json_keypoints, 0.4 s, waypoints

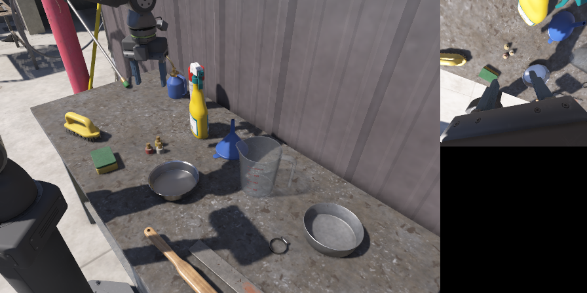R 330 -325 273, 0 0 -100, -7 -100 0, 66. Camera -436 -592 650, 78 7 -62, 9 -100 0
{"arm": {"points": [329.7, -325.6, 392.7, 332.9, -282.2, 272.8, 327.0, -368.1, 272.5]}}

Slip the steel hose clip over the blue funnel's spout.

{"arm": {"points": [238.0, -427.8, 338.1, 252.0, -386.8, 218.2, 224.2, -468.2, 218.0]}}
